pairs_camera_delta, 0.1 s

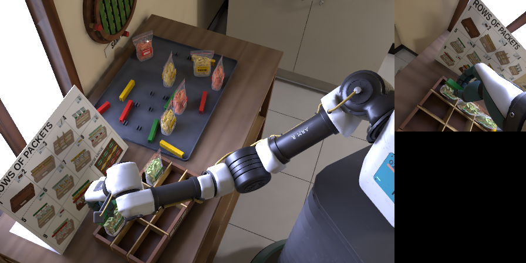R -252 222 1168, 11 64 76, -91 -23 33, 8, tips 16 35 126, 22 59 124, 4 57 122, -10 40 66, -21 39 59. Base. Camera 2044, 0 -58 -82

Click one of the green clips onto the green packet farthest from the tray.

position x=-1 y=+0 z=+0 rotation rx=+0.0 ry=+0.1 rz=+0.0 grip=-8 thumb thumb_x=+2 thumb_y=+28 thumb_z=-11 index index_x=-1 index_y=-11 index_z=-4 middle middle_x=+0 middle_y=-11 middle_z=-6 little little_x=+0 little_y=+0 little_z=+0 | base forward=+0 left=+0 turn_left=+0.0
